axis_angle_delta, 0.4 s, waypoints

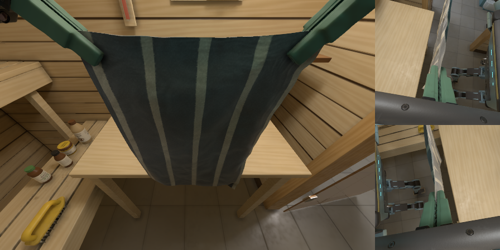R 387 -135 1228, 1 55 -83, 100 1 1, 2. L 392 117 1225, -1 -68 -73, -100 1 0, 2. Base. Head 0 42. Camera 216 0 1261, 74 0 -67, 0 -100 0

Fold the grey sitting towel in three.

right position: 0.0 0.0 0.0; rotation: 0.06 1.00 -0.02 0.1; gripper: 0.0
left position: 0.0 0.0 0.0; rotation: -0.01 1.00 0.03 0.1; gripper: 0.0
base: 0.0 0.0 0.0
head: -0.1 0.0
